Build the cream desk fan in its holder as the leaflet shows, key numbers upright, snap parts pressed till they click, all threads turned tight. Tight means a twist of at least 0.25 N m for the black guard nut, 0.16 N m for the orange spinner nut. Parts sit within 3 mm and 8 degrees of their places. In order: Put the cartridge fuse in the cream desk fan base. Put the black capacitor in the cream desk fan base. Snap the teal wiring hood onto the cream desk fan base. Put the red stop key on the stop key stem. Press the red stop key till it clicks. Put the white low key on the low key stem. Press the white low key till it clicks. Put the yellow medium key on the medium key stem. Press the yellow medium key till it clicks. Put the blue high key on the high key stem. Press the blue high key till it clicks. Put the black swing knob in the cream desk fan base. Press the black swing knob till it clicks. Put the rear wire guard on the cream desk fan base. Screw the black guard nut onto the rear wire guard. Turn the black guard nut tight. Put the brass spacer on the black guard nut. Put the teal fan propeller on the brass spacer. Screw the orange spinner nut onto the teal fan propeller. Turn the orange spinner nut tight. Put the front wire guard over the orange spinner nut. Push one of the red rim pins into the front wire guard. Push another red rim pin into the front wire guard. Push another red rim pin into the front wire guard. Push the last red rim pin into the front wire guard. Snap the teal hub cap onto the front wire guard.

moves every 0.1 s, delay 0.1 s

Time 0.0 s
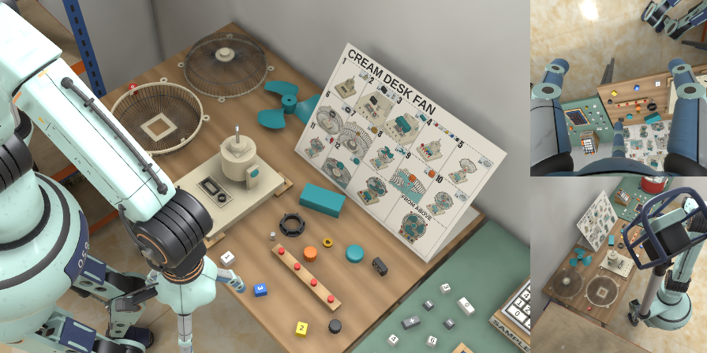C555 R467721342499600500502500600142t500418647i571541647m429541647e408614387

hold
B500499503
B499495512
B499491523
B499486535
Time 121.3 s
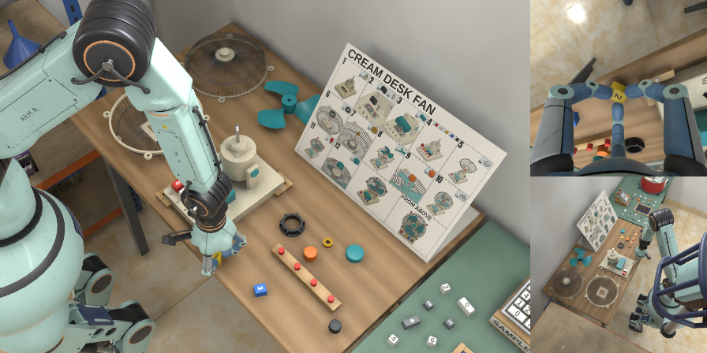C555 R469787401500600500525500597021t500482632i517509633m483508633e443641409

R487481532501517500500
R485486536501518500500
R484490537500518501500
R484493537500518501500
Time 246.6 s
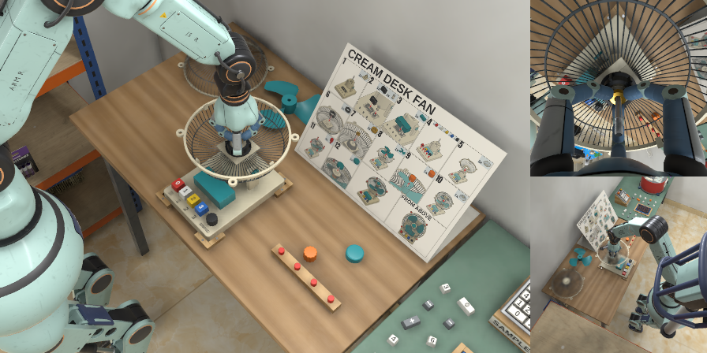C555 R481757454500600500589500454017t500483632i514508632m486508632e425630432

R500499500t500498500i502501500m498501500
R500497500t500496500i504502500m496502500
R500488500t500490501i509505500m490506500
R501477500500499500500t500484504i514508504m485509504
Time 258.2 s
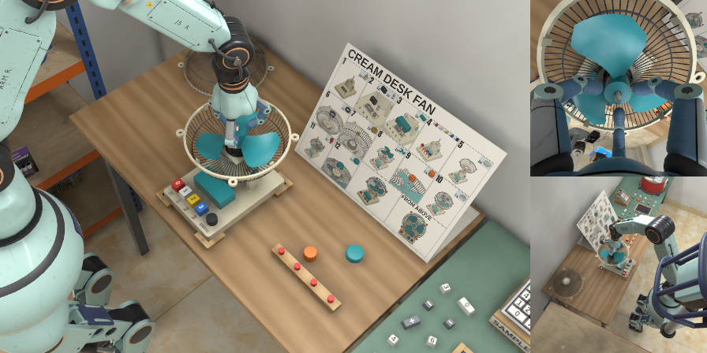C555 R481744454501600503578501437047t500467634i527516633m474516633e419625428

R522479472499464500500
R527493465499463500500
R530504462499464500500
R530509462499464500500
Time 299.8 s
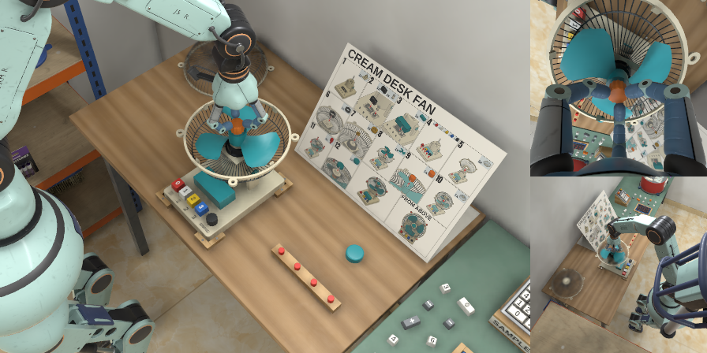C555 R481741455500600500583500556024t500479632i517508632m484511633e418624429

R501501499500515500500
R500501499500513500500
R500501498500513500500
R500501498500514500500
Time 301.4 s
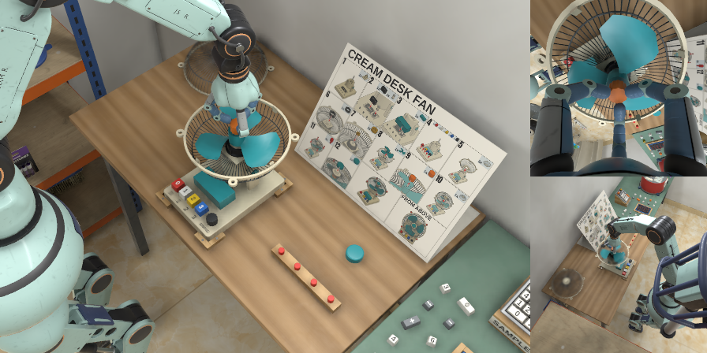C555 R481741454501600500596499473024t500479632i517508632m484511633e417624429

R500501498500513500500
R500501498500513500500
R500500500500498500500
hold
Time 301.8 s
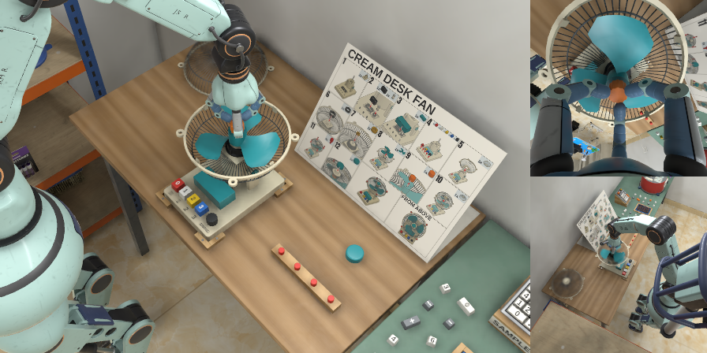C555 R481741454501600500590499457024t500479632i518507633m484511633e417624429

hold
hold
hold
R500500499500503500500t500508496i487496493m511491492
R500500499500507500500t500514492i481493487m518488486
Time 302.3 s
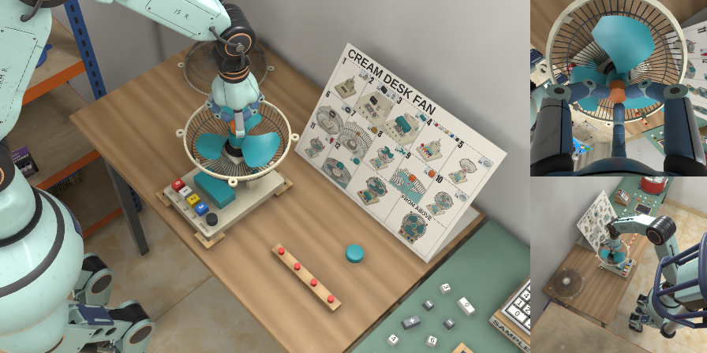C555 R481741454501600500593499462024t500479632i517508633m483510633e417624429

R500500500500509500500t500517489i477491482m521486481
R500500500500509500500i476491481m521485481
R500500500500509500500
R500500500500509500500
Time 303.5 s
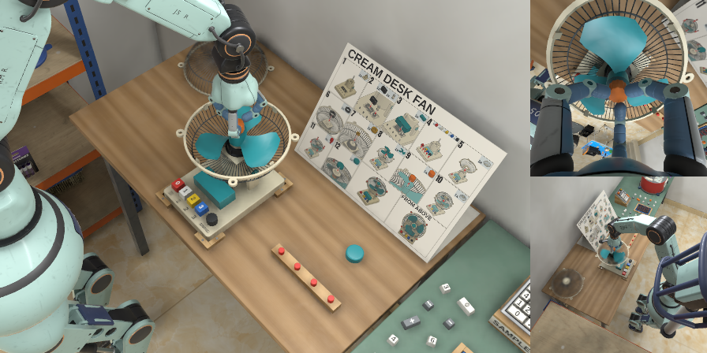C555 R481741454500600500581500441024t500479632i518507633m485512633e417624429

R500500500500504500500
R500501500500503500500
R500501500500503500500
R501501500500504500500
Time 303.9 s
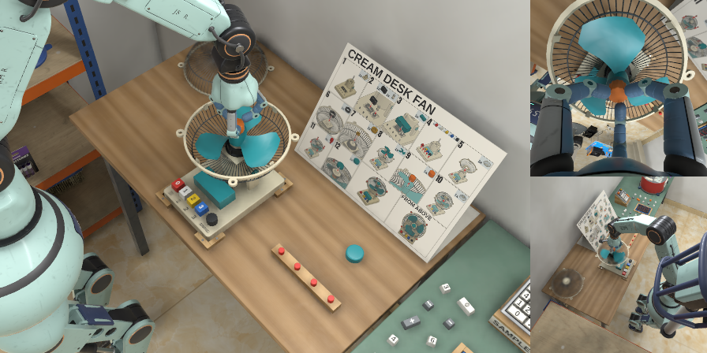C555 R481741454501600500578500438024t500479632i518507633m485512633e417624429

R501501500500504500500
R500501500500504500500i474494480m519482481
R500501500500504500500
R500500500500504500500
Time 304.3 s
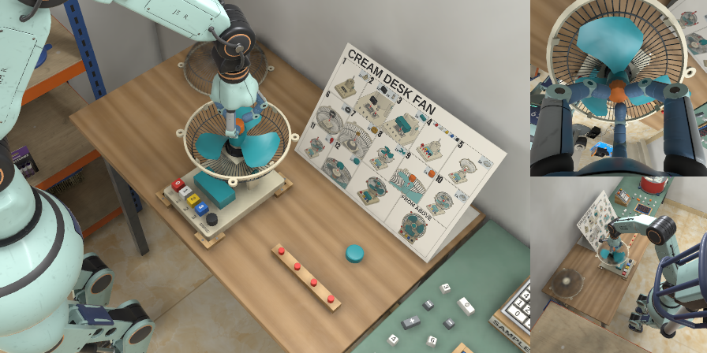C555 R481741454501600500575500434024t500479632i518507633m485512633e417624429

R500500500500504500500
R500501500500504500500
R500501500500506500500
R500500500500508500500
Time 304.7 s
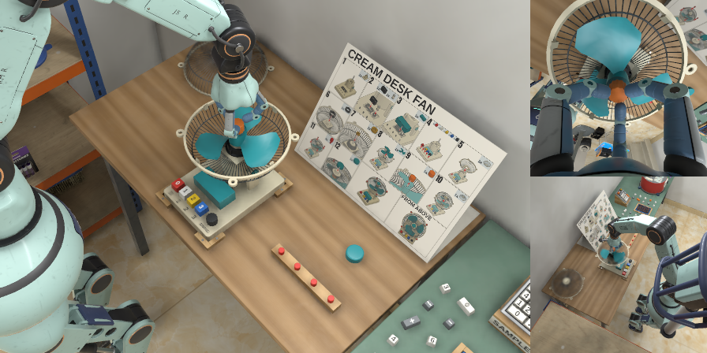C555 R481741454501600500572500431024t500479632i518507633m485512633e417624429

hold
Ri473495480m518480481
hold
hold
R500500500500497500500t500509495i486495492m511490492
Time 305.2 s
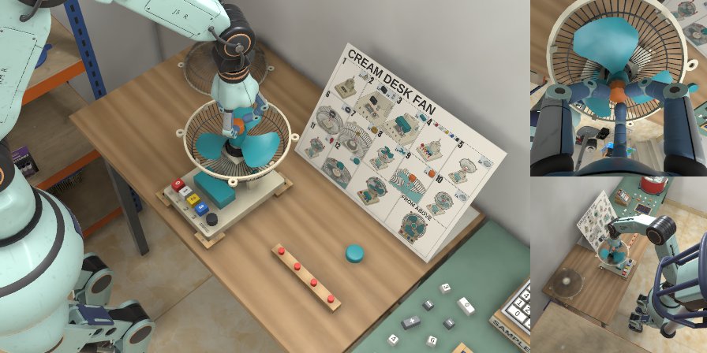C555 R481741454501600500568499427024t500479632i518507633m485512633e417624429

R500499500500494500500t500501500i499500500m501500500
R500499500500496500500t500498500i502501500m499501500
R500499500t500496500i504502500m497503500
R500499500t500490500i509505500m490505500
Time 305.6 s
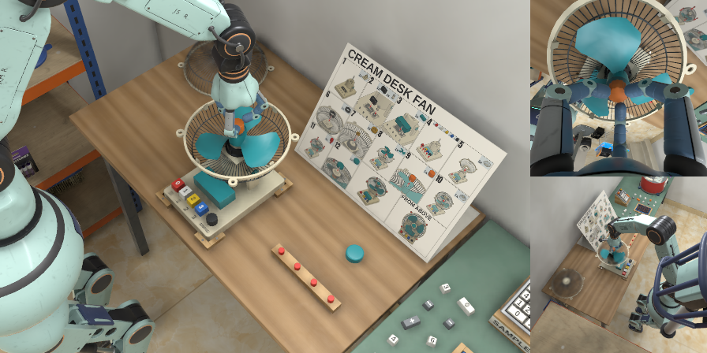C555 R481741454501600500573499431027t500477633i519508633m484513633e417624429

R500497501t500493500i507506500m491503500
R500489504t500497500i504505500m494501499
R499483510m498499499
R496489526500502500500
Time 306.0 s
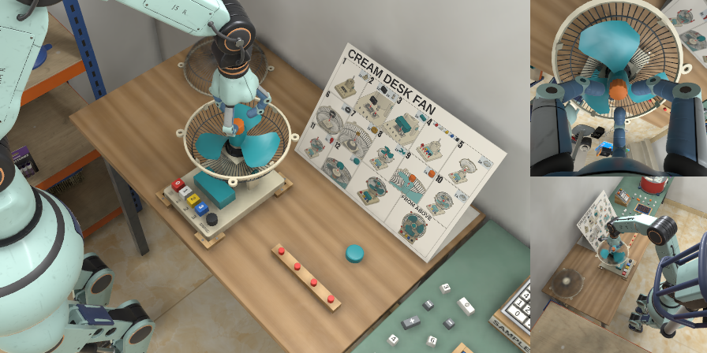C555 R481738456501600500573499431042t500471633i525514633m476516633e416623429

R494500542500503501500
R494509550500503501500
R494513552500503500500
R493515551500504500500
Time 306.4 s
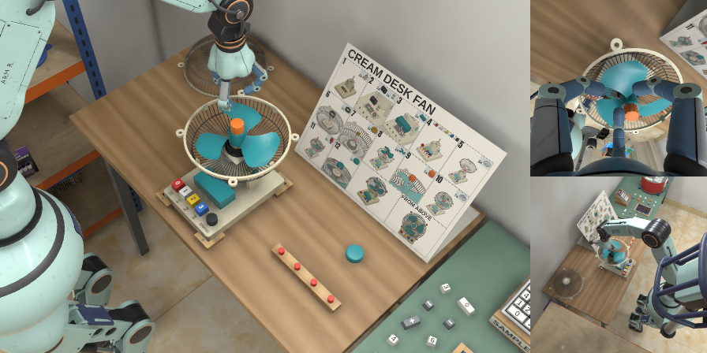C555 R478738474500600499570499428042t500471633i526514633m475515633e417626435

R492516551501504500500
R493517551501503500500
R494517550501503500500
R493518551501503500500
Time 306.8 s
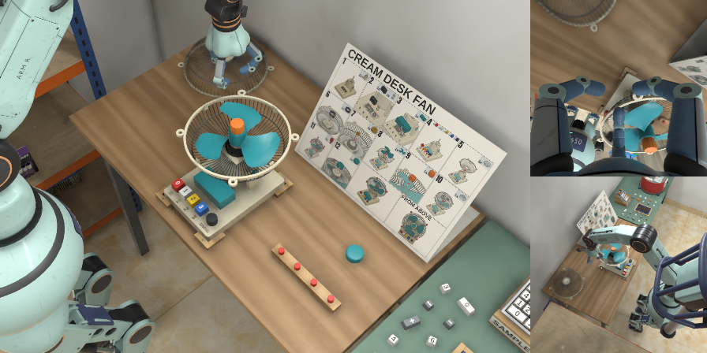C555 R475745496500600499566499425042t500471633i526514633m475515633e420634447

R493517550501503500500
R493517550501504500500
R494518550501504500500
R494519550501503500500
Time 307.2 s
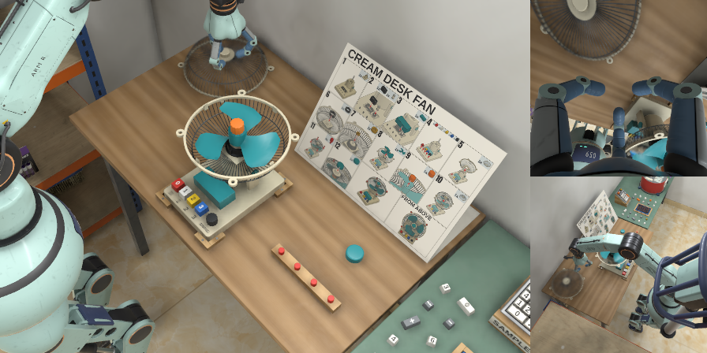C555 R472753518500600499561499421042t500471633i526514633m475515633e422646460

R493520551501503500500
R494522549501503500500
R494525547501503500500
R495529538501503499500
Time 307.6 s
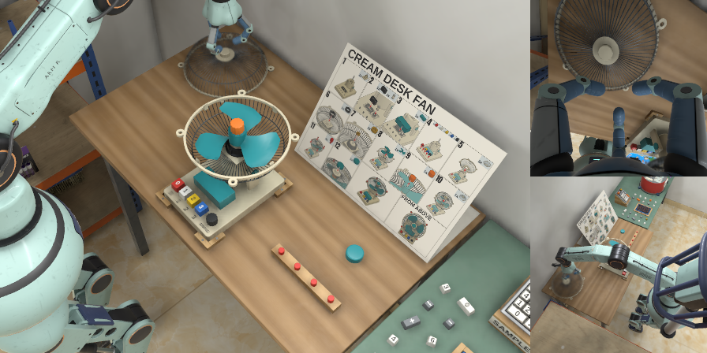C555 R469762540499600499557499418042t500471633i526514633m475515633e423664473

R496531528501503499500
R499524514
R501515504501501500500
R501508500
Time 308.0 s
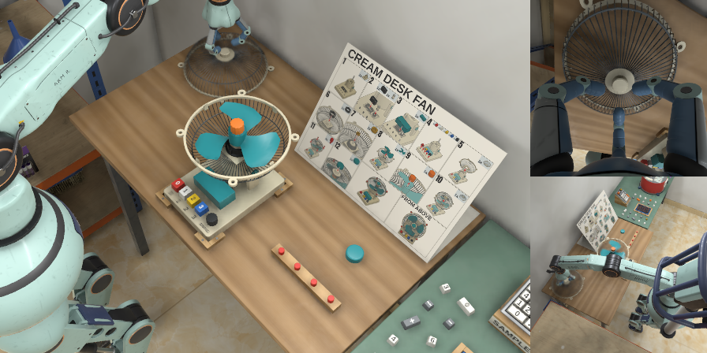C555 R468773550500600499555499416042t500471633i526514633m475515633e422683481

R500505500
hold
hold
hold
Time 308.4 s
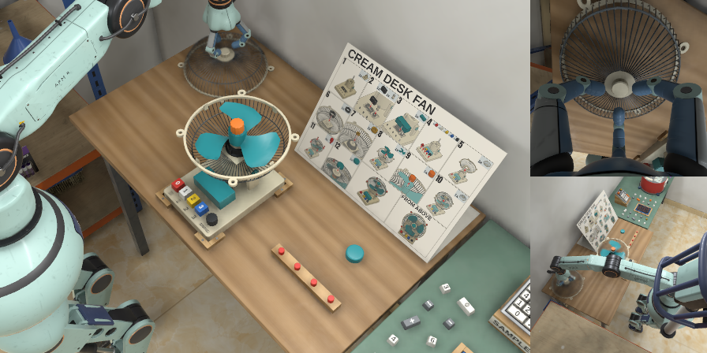C555 R468775550500600500554500416042t500471633i526514633m475515633e423685481

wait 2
R501506500
R502511500
R502510500
R501507500
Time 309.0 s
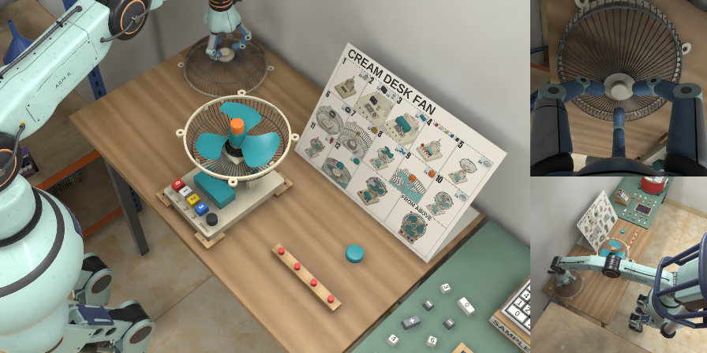C555 R468777550500600500554500416042t500471633i526514633m475515633e423687481

R500504500
R500502500
hold
hold
hold
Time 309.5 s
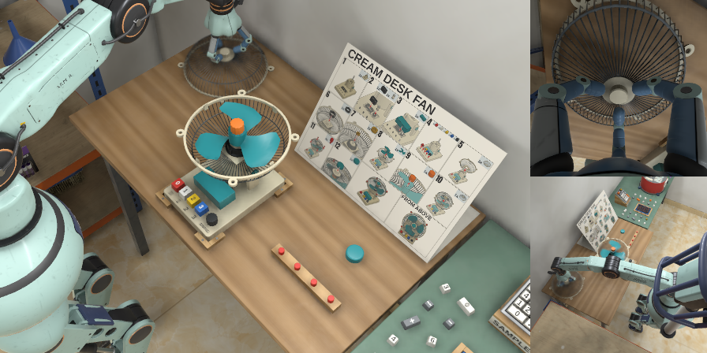C555 R468779550500600500554500416042t500471633i526514633m475515633e423688481

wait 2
Rt500506500i495498500m504497500
hold
Rt500505500i495497500m504497500
Rt500503500i495497499m504497500
Rt500502500i495497499m504498500
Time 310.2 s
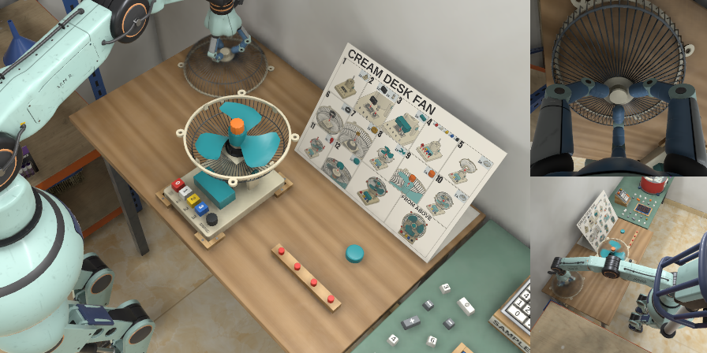C555 R468779550500600500554500416031t500477633i521512633m479512633e423688481

Rt500503500i495497500m504498500
Rt500503500i496498500m505498500
Rt500504500i498499500m504498500
R500500500501500500500t500504500i500500499m500500499
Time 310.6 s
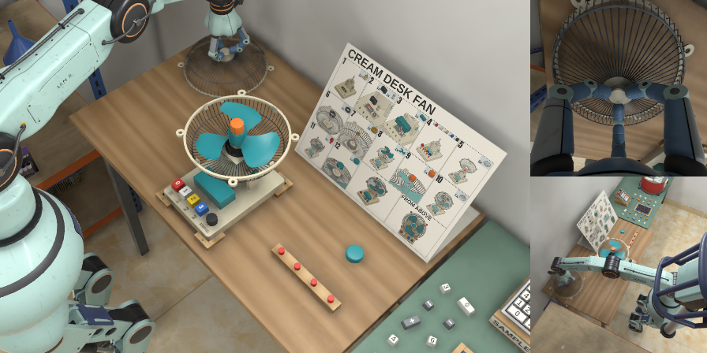C555 R468779550500600500554500416023t500480633i516509633m483510633e423688481

Rt500502498i495497497m505497497
R500496500m506497496
R500485500t500503497i493496496m507496496
R500470500i492497496m507496496
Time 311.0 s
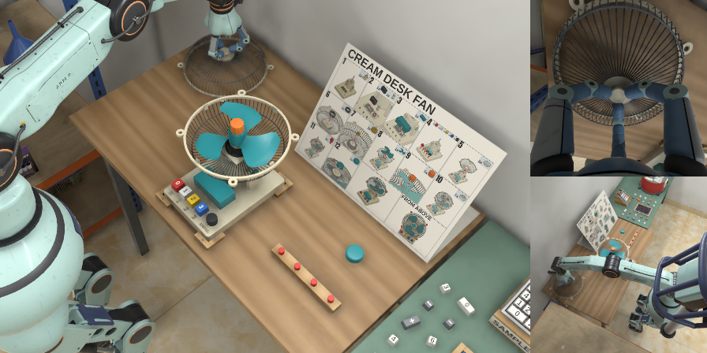C555 R468778550500600500554501416021t500481633i516508633m484509632e423687481

R500457500t500505497i491497496
R500450498t500506497i491496495m508495496
R500448494t500506496i490496494m509495495
R501448488t500507496i489495493m509494494
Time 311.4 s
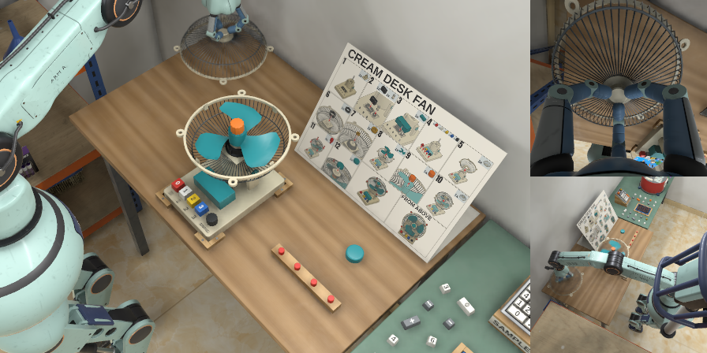C555 R468759549500600501554501416021t500481633i516508633m484509633e422677479

R502452480m510494493
R504456472t500508495i488495492
R505460465i487494492m511493492
R505468460499499500500t500509495i486494491m512492492
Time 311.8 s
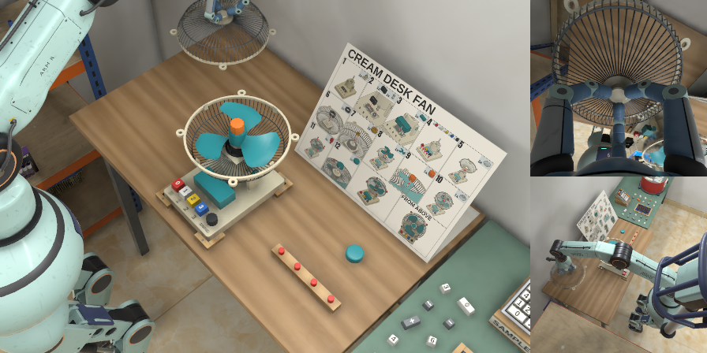C555 R470739540500600501554501416021t500481633i516508633m484509633e420659472

R506475455t500509494i486493490m513492491
R506481451
R506485449
R506488449
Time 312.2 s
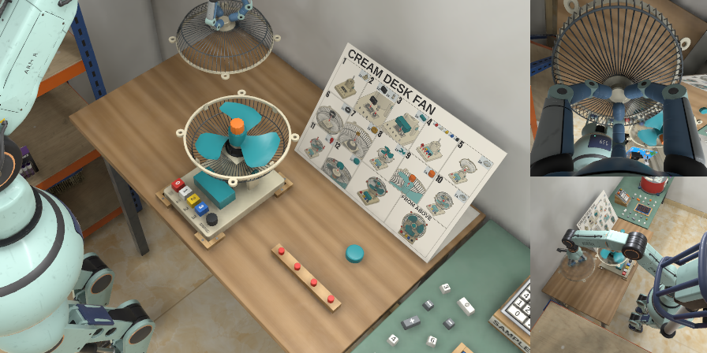C555 R472728519500600501555501416021t500481633i516508633m484509633e418641458

R507490449
R507490448
R507490448
R507490448
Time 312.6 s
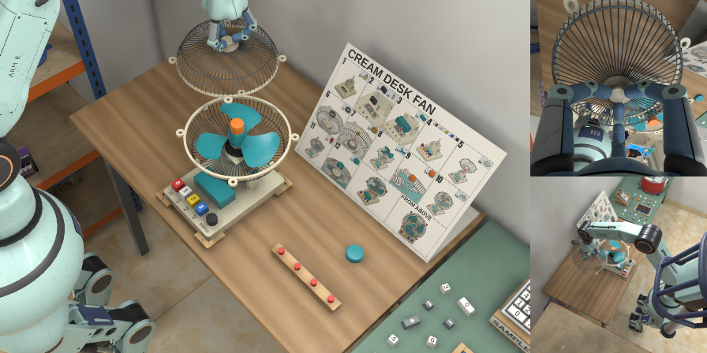C555 R475724497500600501555501416021t500481633i516508633m484509633e415629445

R506490449
R507491449
R507492449
R507495448
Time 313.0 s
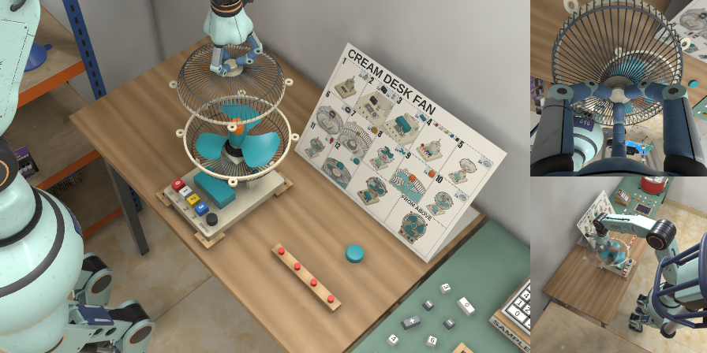C555 R478719471500600501555501416021t500481633i516508633m484509633e410621430

R506500448t500510494i485494490
R505512460
R503527479
R501531494499500499500
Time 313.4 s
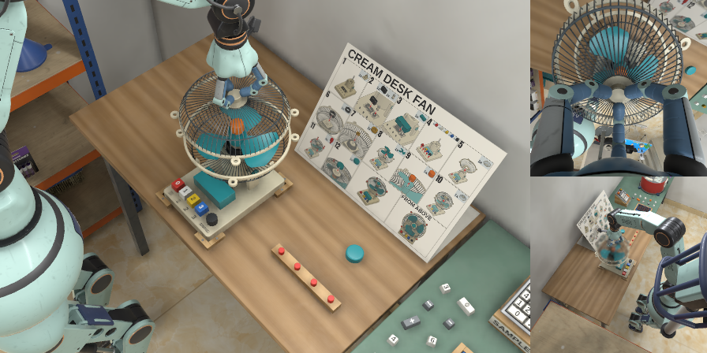C555 R480723455500600501555501416021t500481633i516508633m484509633e409619425

R501522500
R500511501
R500506500
R500503500
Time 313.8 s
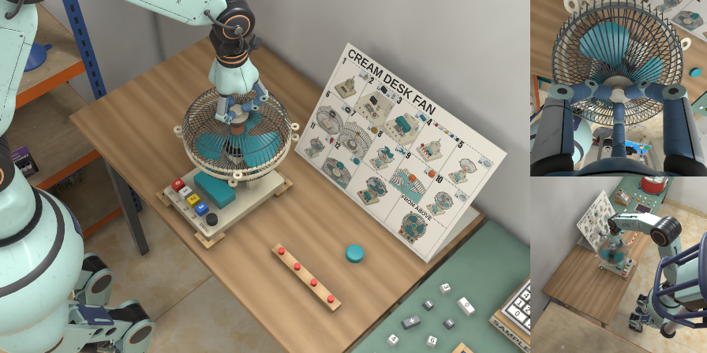C555 R480731454500600500555500416021t500481633i516508633m484509633e413621427

R500501500
hold
Rm513491490
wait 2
R500501500500502500500
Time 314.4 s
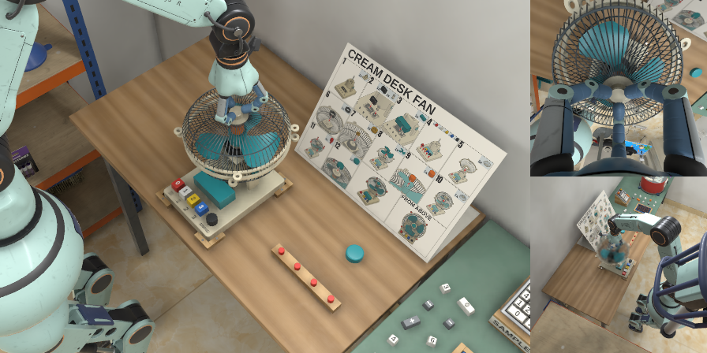C555 R480732454501600500555500416021t500481633i516508633m484509633e413621427

R500502500501505500500
R500504501501506499500
R500504501500505499500
R500504500500503500500
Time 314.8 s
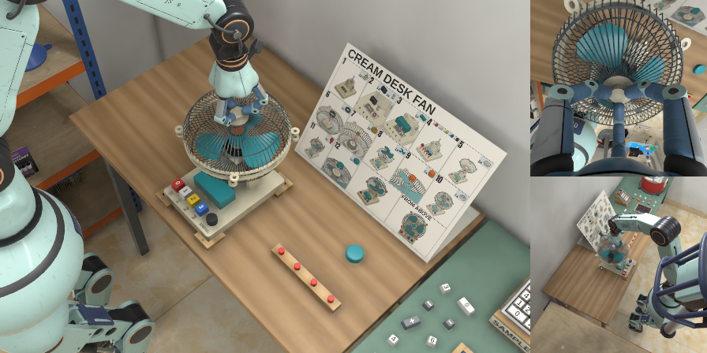C555 R481733455501600501549500413021t500481633i516508633m484509633e413621427

R500504500
R500503500
R500503500
R500503500
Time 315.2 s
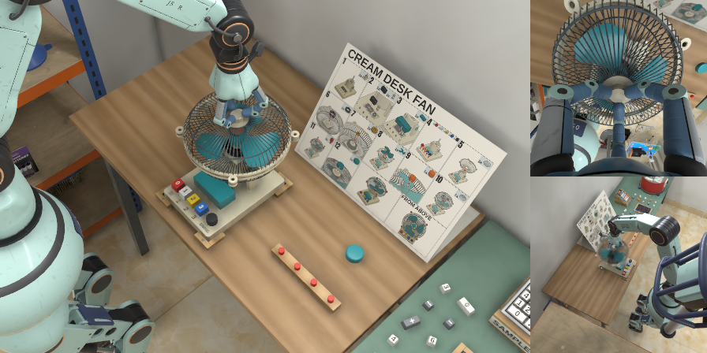C555 R481735455501600501548500412021t500481633i516508633m484509633e414622427

R500502500
R500502500
R499502500
R500500500
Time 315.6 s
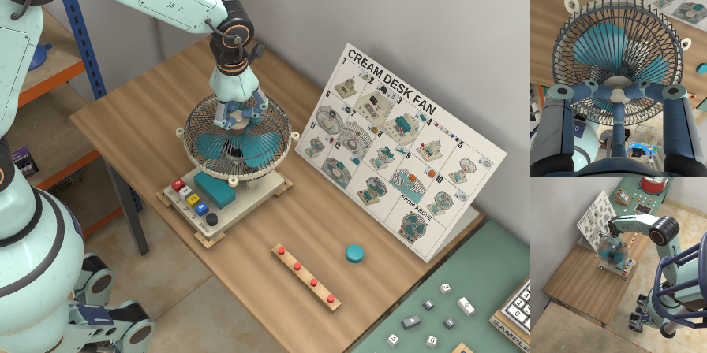C555 R481736455501600501548500412021t500481633i516508633m484509633e414622427

hold
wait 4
R499499499
R499498499500501500500
Ri484495489m512490490
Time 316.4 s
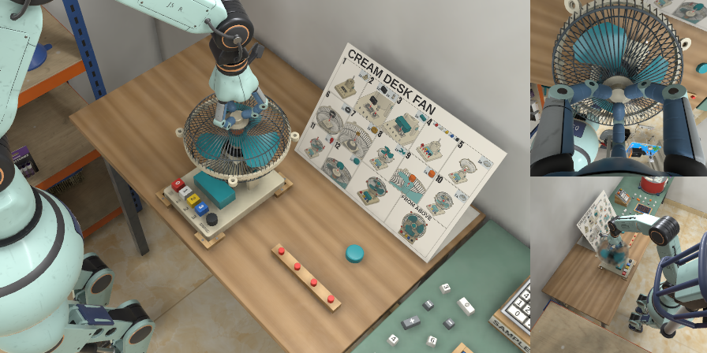C555 R480736454501600501547500412021t500481633i516508633m484509633e414622427

hold
R500501500
R500502500
hold
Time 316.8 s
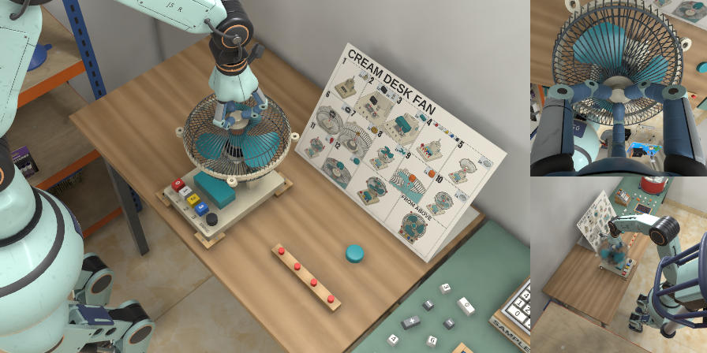C555 R480736454501600501547500412021t500481633i516508633m484509633e414622427

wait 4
R500500500
R501499500500499500500
hold
R501499500500499500500
R500500500
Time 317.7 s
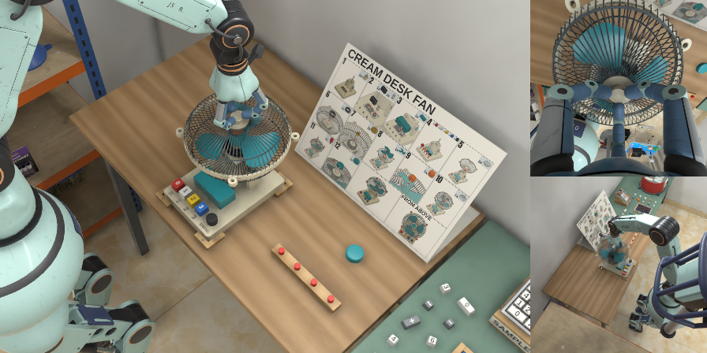C555 R481736454501600501548500412021t500481633i516508633m484509633e414622427

R500502500
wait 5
Rt500505497i492497495m507495495
Rt500501500i499500500m501500500
R500500500t500498500i502501500m498501500
R500498499t500495500i504502500m496502500
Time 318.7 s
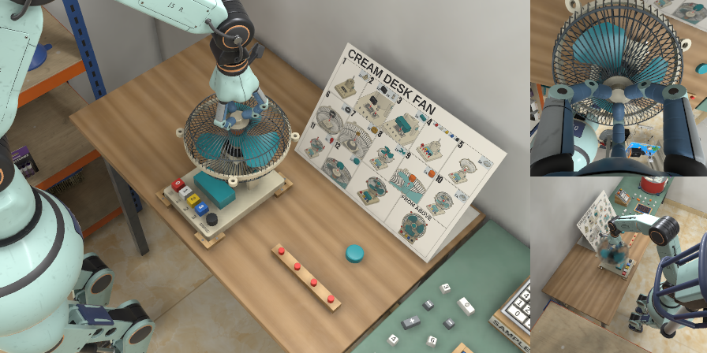C555 R481736454501600501548500412021t500481633i516509633m484509633e415622427

R501490497500499500500t500490500i509506500m491505500
R503483493500498500500t500493500i508505500m493504500
R510486479500496501500
R517495464500493503500
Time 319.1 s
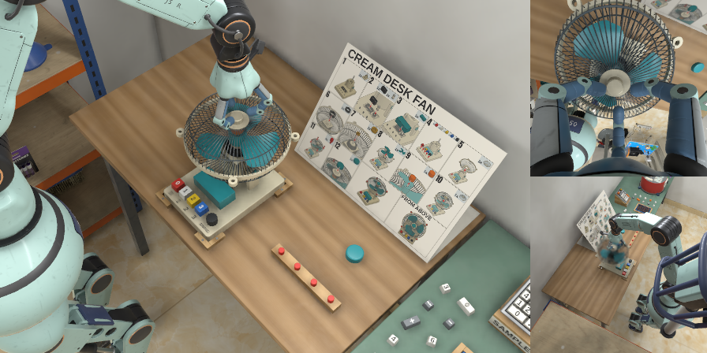C555 R482731452501600501550500414039t500472633i523513633m476513633e413621426

R522503456499492504500
R522508455499492503500
R521511455499492503500i499500499
R521513455499492503500
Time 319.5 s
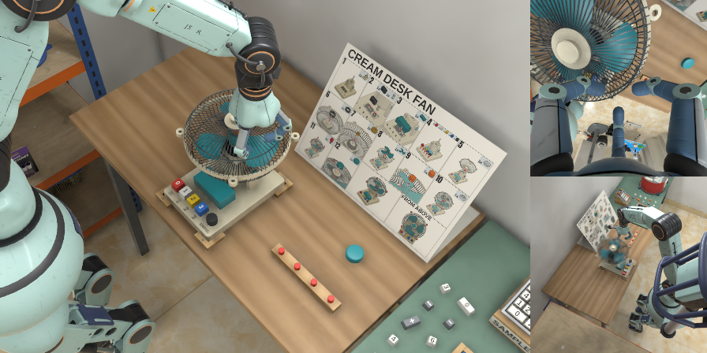C555 R491733433496600501560503420041t500472633i525514633m476514633e419623421

R521519457499492502500
R520525459498491503500
R517531464498491503500
R514537469498492502500
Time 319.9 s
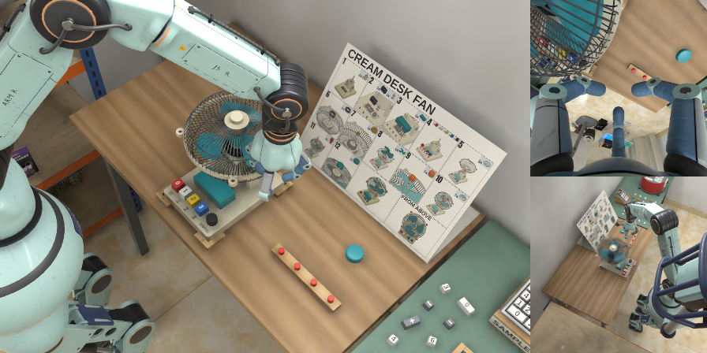C555 R499742414490600499570506429040t500472633i524514632m476514633e431630415

R511542476498492502500
R509547482498492502500
R506550490499492502500
R503549496499492502500
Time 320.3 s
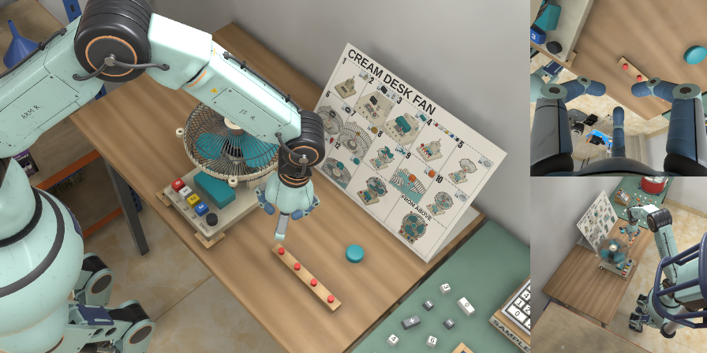C555 R504761404486599495578508437040t500472633i524514632m476514633e443642411

R501545498498492502500
R500540500498493502500
R500527501499496501500
R499515500500498500500
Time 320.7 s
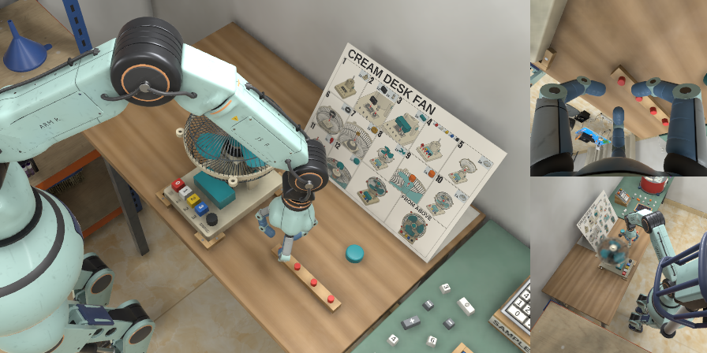C555 R504780404483598492584510446040t500472633i524514632m476514633e453656412

R499507500
R500504500500499500500
hold
hold
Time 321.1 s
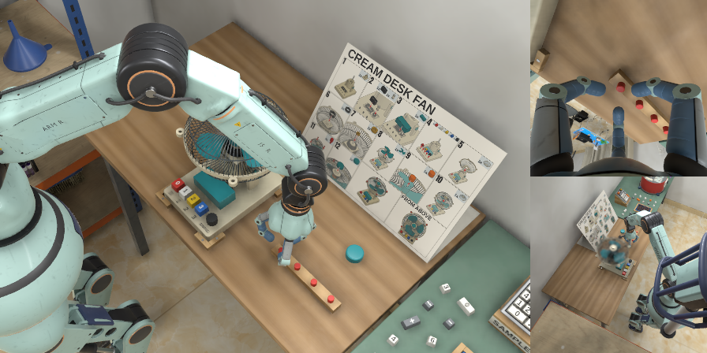C555 R504783404483598491585510448040t500472633i524514632m476514633e454659412

hold
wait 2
R500506499499500500500t500505499i496497500m505497499
R501511499
R501510500t500505500m505497500
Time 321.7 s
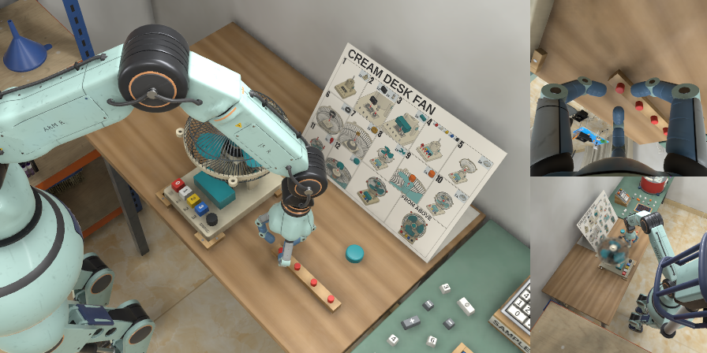C555 R504784403483598491585509448035t500474633i522513632m478513633e455659412

R500507500i496498500m504498500
R499504500t500503500
R499502500t500499500i499500500
R500501500t500502498i496498498m505497497
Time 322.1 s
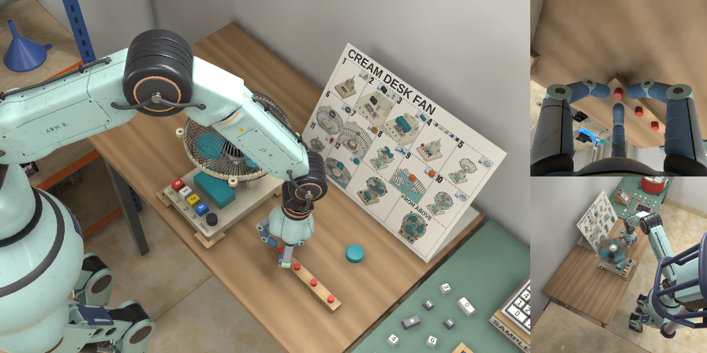C555 R504787403483598491585509448026t500479633i518511632m482510633e456662412

Rt500502500i499499500m501500500
Rt500503499i496497498m504498498
Rt500499501i501500501m498501501
Rt500500501m498501501
hold
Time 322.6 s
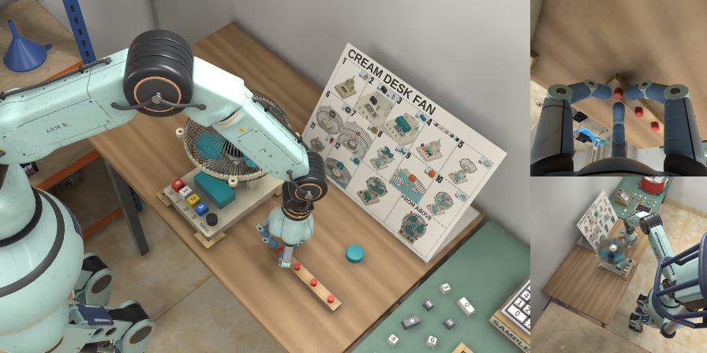C555 R504787403483598491585509448022t500480632i516509632m485509631e456662412

hold
Rt500505500i496498501m504498501
Rt500505500i496498500m504498500
Rt500505500i495498500m504497500
Rt500504500i495497500m505497500
